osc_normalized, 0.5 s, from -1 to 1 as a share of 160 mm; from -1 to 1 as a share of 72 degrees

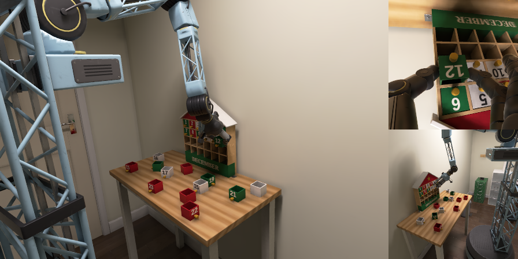R 690 -131 211, 68 8 -73, 8 98 17, 46, tips 0 -36 176, 30 95 177, 0 33 178, -30 94 176. Camera -294 -697 562, 78 57 -25, 57 -82 -7

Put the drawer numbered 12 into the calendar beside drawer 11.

[0.003, -0.001, 0.003, 0.000, 0.000, 0.000, 0.36, 0.000, -0.092, 0.019, 0.000, 0.000, 0.000, 0.000, 0.126, 0.032, 0.000, 0.000, 0.000]
